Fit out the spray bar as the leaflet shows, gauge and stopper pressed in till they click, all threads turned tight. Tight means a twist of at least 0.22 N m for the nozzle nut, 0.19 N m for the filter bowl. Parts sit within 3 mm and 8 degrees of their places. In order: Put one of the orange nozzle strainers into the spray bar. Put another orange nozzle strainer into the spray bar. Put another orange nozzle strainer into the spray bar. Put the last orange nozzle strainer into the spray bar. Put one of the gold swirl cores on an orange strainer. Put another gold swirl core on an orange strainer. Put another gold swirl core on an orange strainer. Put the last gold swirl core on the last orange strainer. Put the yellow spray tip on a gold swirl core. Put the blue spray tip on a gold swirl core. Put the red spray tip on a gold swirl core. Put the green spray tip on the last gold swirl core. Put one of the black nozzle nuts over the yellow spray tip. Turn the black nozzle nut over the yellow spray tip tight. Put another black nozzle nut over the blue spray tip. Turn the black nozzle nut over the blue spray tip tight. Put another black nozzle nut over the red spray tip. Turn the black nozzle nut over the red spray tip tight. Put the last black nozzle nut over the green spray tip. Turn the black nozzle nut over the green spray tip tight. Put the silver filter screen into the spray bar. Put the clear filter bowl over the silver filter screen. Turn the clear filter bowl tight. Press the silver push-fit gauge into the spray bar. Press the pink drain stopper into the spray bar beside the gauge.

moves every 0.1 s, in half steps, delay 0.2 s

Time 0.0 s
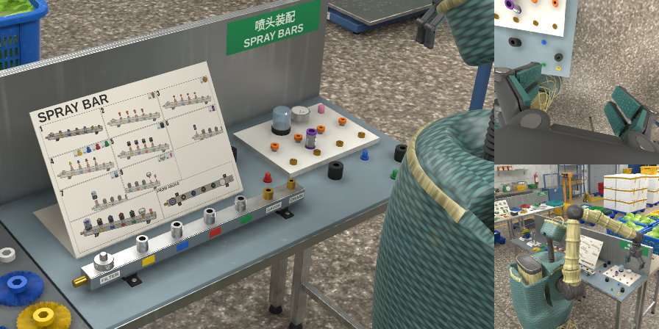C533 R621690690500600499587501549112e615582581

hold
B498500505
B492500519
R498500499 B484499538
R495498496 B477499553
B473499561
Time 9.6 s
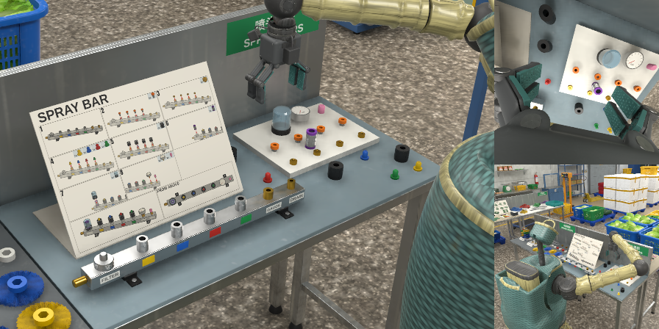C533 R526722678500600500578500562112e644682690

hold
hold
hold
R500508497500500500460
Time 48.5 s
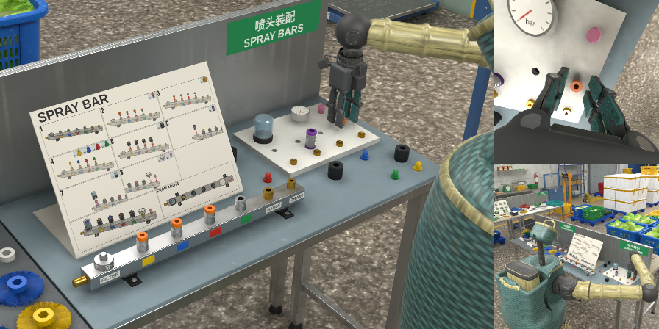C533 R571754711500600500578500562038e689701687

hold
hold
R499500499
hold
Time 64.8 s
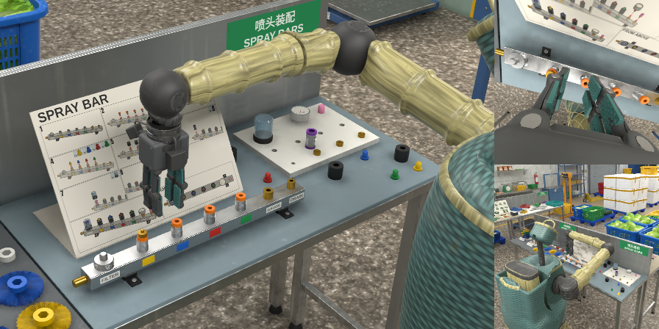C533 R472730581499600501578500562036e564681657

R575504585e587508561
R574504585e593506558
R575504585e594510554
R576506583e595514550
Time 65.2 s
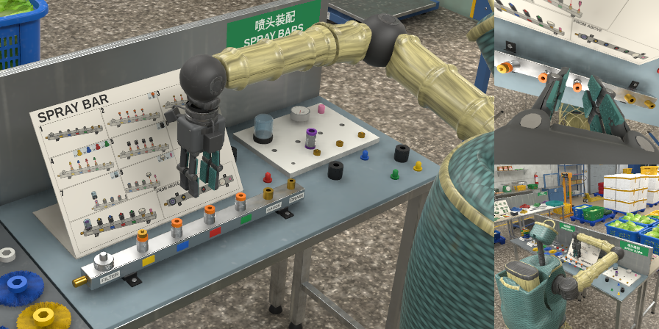C533 R488731599499600500578501562036e583683672

R576506583e599510545
R576504583e597508538
R574504582500500497500e600512535
R573504583e601512531
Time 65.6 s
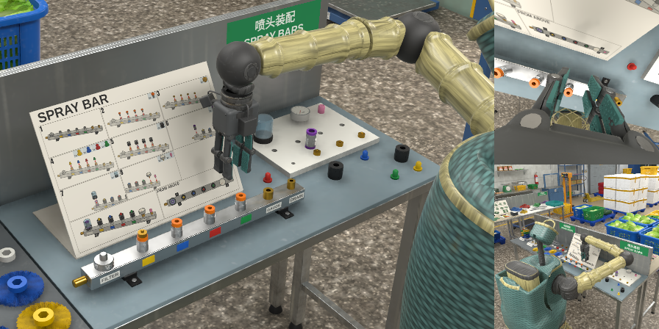C533 R504732617499600500578501562036e604685683

R576506583e601514525
R576504583e606512522
R574504582e602510515
R573504583e603510511
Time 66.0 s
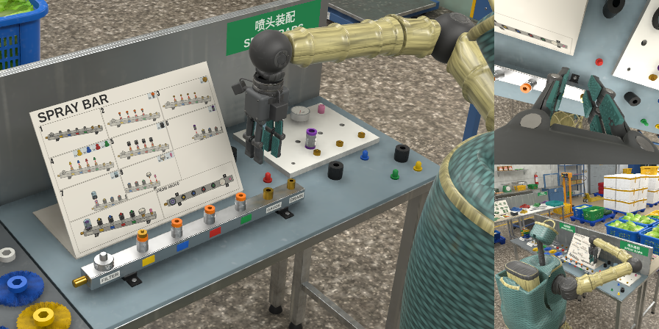C533 R521733635500600500578500562036e627688689

R574504582e601514507
R574504582e599514503
R574504582e598514498
R574504582e593514494
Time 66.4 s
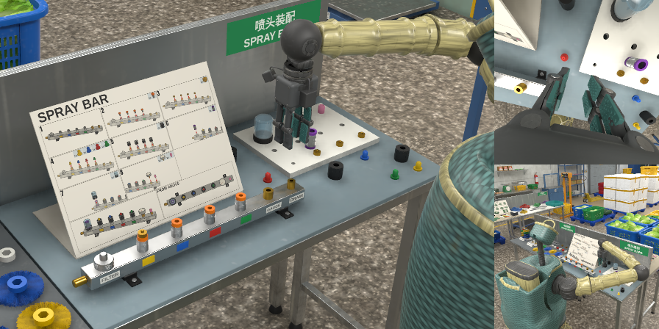C533 R537734652499600500578500562036e649691692

R574506582e593518492
R573510581e589514488
R568524577e580514485
R559542569e569520486
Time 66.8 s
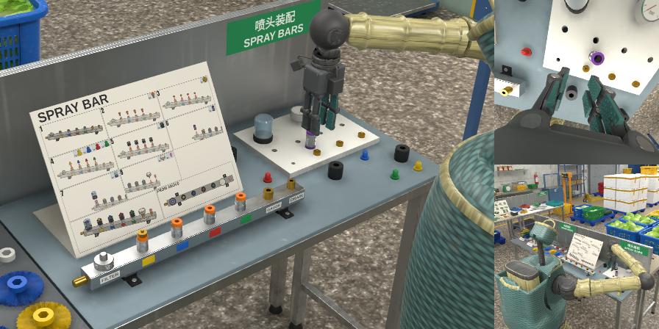C533 R553735670500600500578500562036e670694691

R543550548e549524490
R523548526
R508534509
R501518501
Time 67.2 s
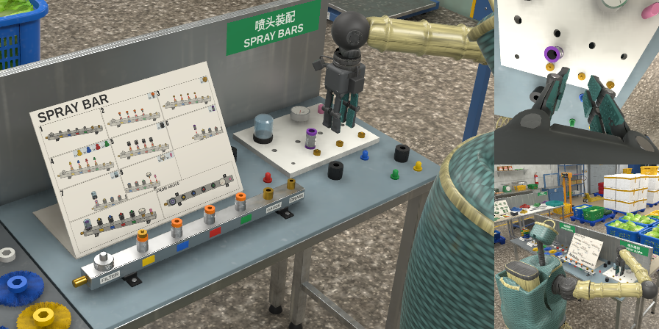C533 R566743685500600500578500562036e685698688

R501506499
R500502497
hold
hold
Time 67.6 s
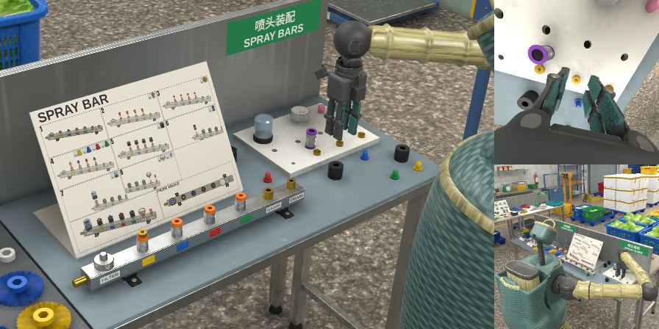C533 R567748686500600500578500562036e687700687

hold
hold
hold
R499498499
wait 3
R500512497
R500524497
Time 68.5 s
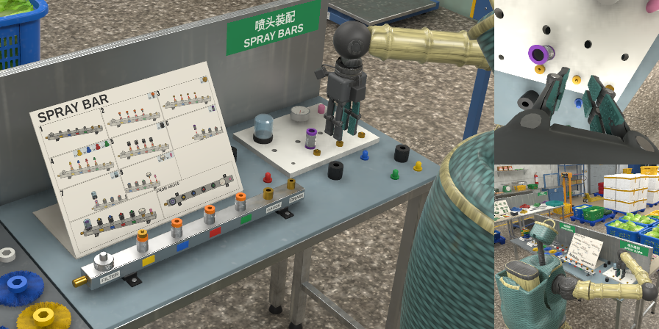C533 R567748686500600500578500562036e687700687

R500532500
R500532500
R501522499
R500512497
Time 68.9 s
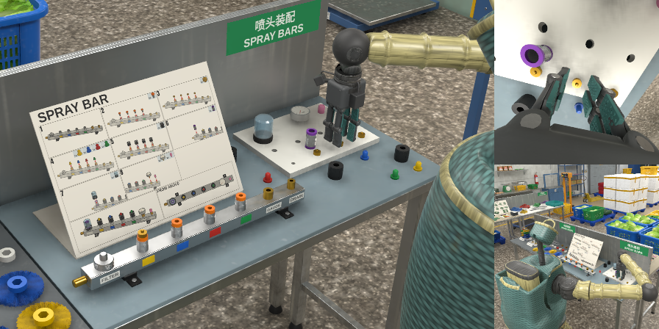C533 R567753686500600500578500562036e687701687

hold
hold
R500500500500500500474
hold
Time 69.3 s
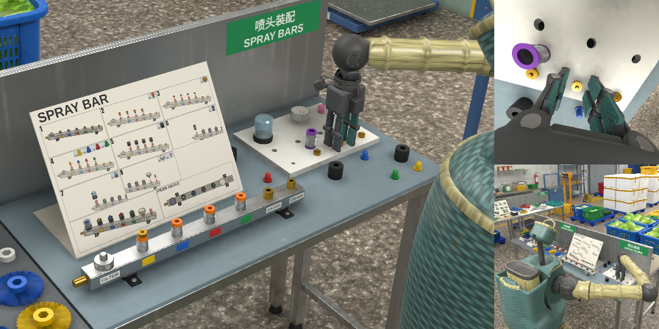C533 R567756686500600500578500562036e687701687

hold
hold
hold
hold
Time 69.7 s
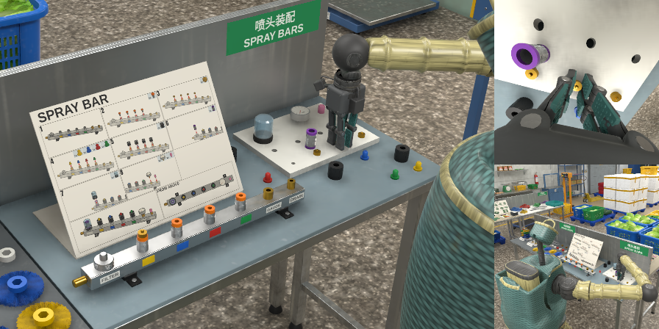C533 R567756686500600500578500562014e687701687

R499498499500500500496
R499490499500500500504
R499476499
R497454495e494492500
R492436491e487486502
R477422474e472482507
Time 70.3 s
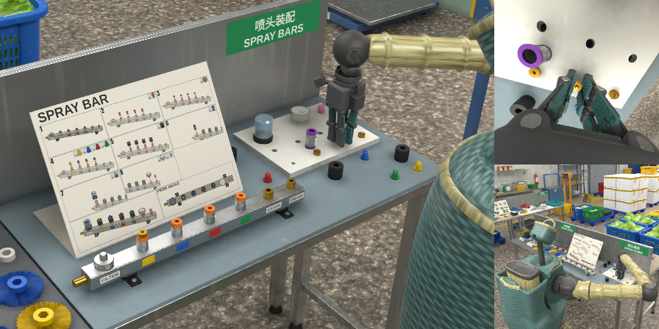C533 R567752686500600500578500562013e687701687

R459420459
R444442440
R433464427
R429484421e416488514
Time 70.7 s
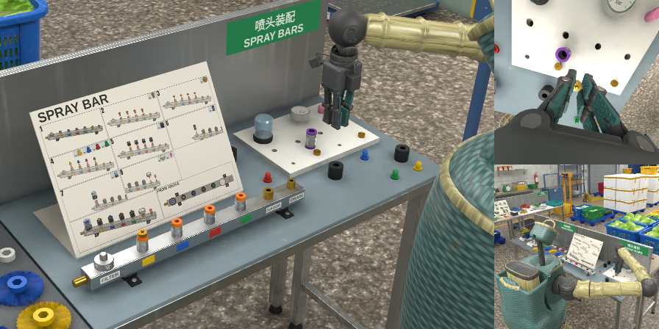C533 R561737679500600500578500562013e681697689

R426494421e410494511
R426500421e408490507
R426500421e407486503
R427502419e406490500
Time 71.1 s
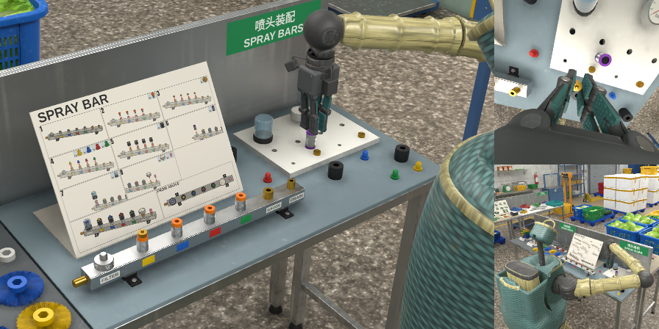C533 R546734663500600500578499562013e663693691

R427502419e406492497
R427502419e405492493
R427500419e403492489
R427500419e400494483
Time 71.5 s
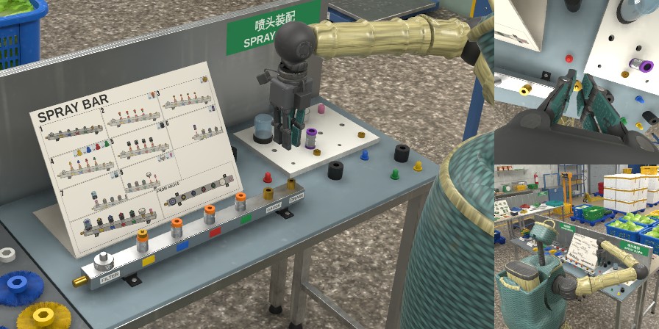C533 R530734646500600500578500562013e643690692

R426500421e401492479
R426502421e402490475
R426500421e403490470
R429500421e404494466
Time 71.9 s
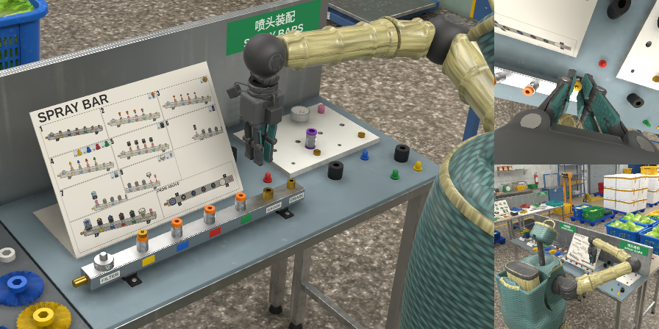C533 R514734629501600500578499562013e621688688

R429502421e406494462
R429502421e407494457
R427500419e408496453
R427500419e409496449
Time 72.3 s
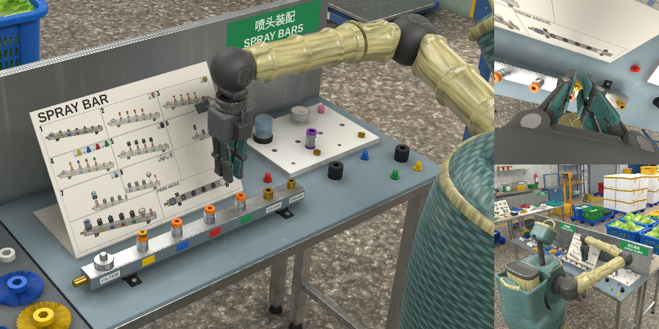C533 R498735612501600500578499562013e599686681

R427502422e416492447
R432502426e420496445
R438500431e429500448
R453500448e448500459
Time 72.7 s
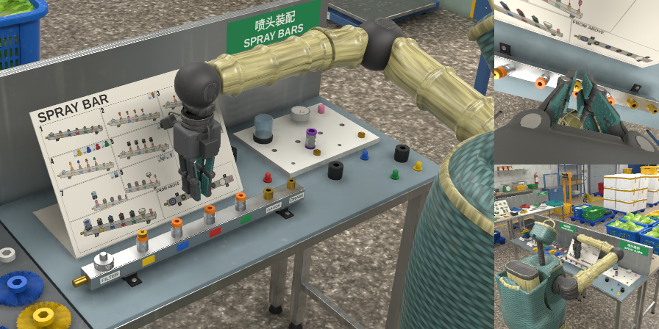C533 R483735595501600500578499562013e579685670

R467500465e464500471
R483498483e484498485
R493498493
hold
